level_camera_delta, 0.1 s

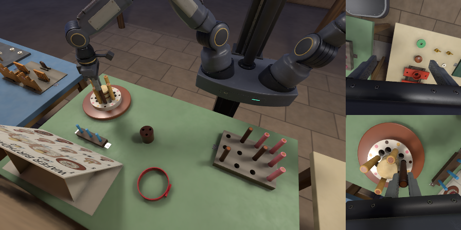R -309 504 559, 0 100 0, 19 0 -98, 17. L 718 394 289, 0 100 0, 96 0 -28, 110. Base. Camera 659, 2 78 62, 100 -3 0

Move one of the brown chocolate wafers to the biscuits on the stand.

R500505500500500500498 L500500500500500500500 B500500500
